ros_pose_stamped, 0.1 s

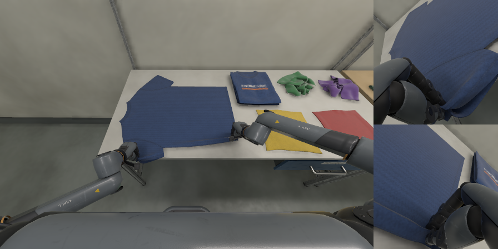R 505 -255 850, 1 0 -100, 100 -1 0, 0, tips 16 37 125, 24 52 125, 6 54 125, -13 48 121. L 387 249 854, -1 -1 -100, -100 0 1, 0, tips 15 -39 124, 24 -50 125, 6 -51 125, -13 -48 121. Base. Head 0 55. Camera 122 0 1506, 57 0 -82, 0 -100 0
right_pose: {position: {x: 0.5051, y: -0.2552, z: 0.8501}, orientation: {x: 0.710, y: 0.705, z: 0.002, w: 0.002}}
right_gripper: {position: 0.0000}
right_thumb: {thumb_x: 0.0161, thumb_y: 0.0372, thumb_z: 0.1247}
right_index: {index_x: 0.0239, index_y: 0.0522, index_z: 0.1255}
right_middle: {middle_x: 0.0056, middle_y: 0.0541, middle_z: 0.1255}
right_ring: {ring_x: -0.0126, ring_y: 0.0479, ring_z: 0.1213}
left_pose: {position: {x: 0.3873, y: 0.2486, z: 0.8539}, orientation: {x: 0.707, y: -0.707, z: -0.001, w: 0.005}}
left_gripper: {position: 0.0000}
left_thumb: {thumb_x: 0.0151, thumb_y: -0.0389, thumb_z: 0.1240}
left_index: {index_x: 0.0237, index_y: -0.0502, index_z: 0.1249}
left_middle: {middle_x: 0.0056, middle_y: -0.0510, middle_z: 0.1251}
left_ring: {ring_x: -0.0126, ring_y: -0.0475, ring_z: 0.1214}
base: {forward: 0.0000, left: 0.0000, turn_left: 0.000}
head: {pan: -0.001, tilt: 0.959}

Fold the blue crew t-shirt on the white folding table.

right_pose: {position: {x: 0.4899, y: -0.2560, z: 0.8500}, orientation: {x: 0.709, y: 0.705, z: 0.001, w: 0.001}}
right_thumb: {thumb_x: 0.0240, thumb_y: 0.0830, thumb_z: 0.0984}
right_index: {index_x: 0.0219, index_y: 0.0251, index_z: 0.1114}
right_middle: {middle_x: 0.0056, middle_y: 0.0395, middle_z: 0.1170}
right_ring: {ring_x: -0.0127, ring_y: 0.0482, ring_z: 0.1209}
left_pose: {position: {x: 0.3715, y: 0.2486, z: 0.8534}, orientation: {x: 0.708, y: -0.707, z: -0.002, w: 0.006}}
left_thumb: {thumb_x: 0.0234, thumb_y: -0.0817, thumb_z: 0.0990}
left_index: {index_x: 0.0218, index_y: -0.0243, index_z: 0.1102}
left_middle: {middle_x: 0.0056, middle_y: -0.0373, middle_z: 0.1178}
left_ring: {ring_x: -0.0122, ring_y: -0.0484, ring_z: 0.1213}
